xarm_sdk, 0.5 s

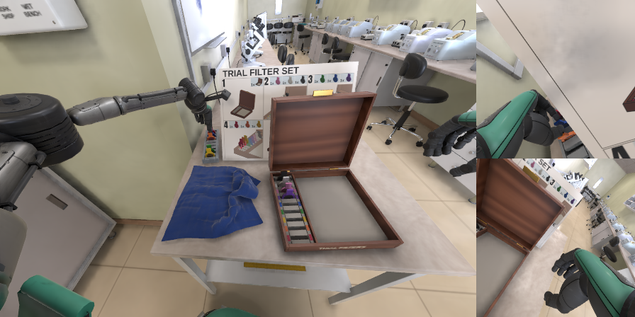R 519 -294 180, 1 1 -100, 97 25 1, 40, tips 15 19 124, 21 74 125, 4 74 125, -12 75 122, -28 77 109. L 706 330 64, 0 -1 -100, -93 -37 1, 2, tips 15 -35 124, 16 -59 125, 6 -44 74, -10 -40 66, -21 -39 59. Base. Head 17 31. Camera 180 26 424, 70 25 -67, 28 -96 -6
right.set_servo_cartesian([518.9, -294.5, 180.0, 179.3, -0.1, 104.2])
right.set_gripper_position(356)
right.move_thumb(15.2, 19.1, 124.1)
right.move_index(21.0, 74.1, 125.2)
right.move_middle(4.1, 74.3, 125.1)
right.move_ring(-12.4, 75.0, 121.7)
right.move_little(-27.6, 76.9, 109.4)
left.set_servo_cartesian([706.2, 330.5, 63.9, 179.6, -0.3, -68.5])
left.set_gripper_position(16)
left.move_thumb(15.2, -34.8, 124.4)
left.move_index(15.6, -59.5, 125.3)
left.move_middle(5.9, -43.7, 74.3)
left.move_ring(-10.2, -40.5, 65.8)
left.move_little(-21.2, -39.2, 59.5)
base.move(0.0, 0.0, 0.0)
head.move(16.8, 30.6)

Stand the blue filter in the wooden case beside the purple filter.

right.set_servo_cartesian([518.8, -294.4, 180.1, 179.3, -0.1, 104.2])
right.set_gripper_position(357)
right.move_thumb(15.3, 18.7, 124.1)
right.move_index(20.9, 74.0, 125.3)
right.move_middle(4.1, 74.5, 125.2)
right.move_ring(-12.4, 74.8, 121.7)
right.move_little(-27.6, 76.8, 109.4)
left.set_servo_cartesian([706.1, 330.3, 64.4, 179.6, -0.3, -68.5])
left.set_gripper_position(0)
left.move_thumb(15.2, -41.0, 124.5)
left.move_index(16.8, -53.8, 125.4)
left.move_middle(5.8, -43.7, 74.4)
left.move_ring(-10.3, -40.3, 65.1)
left.move_little(-20.8, -39.1, 59.5)
base.move(-0.1, 0.0, 0.0)
head.move(16.7, 30.6)
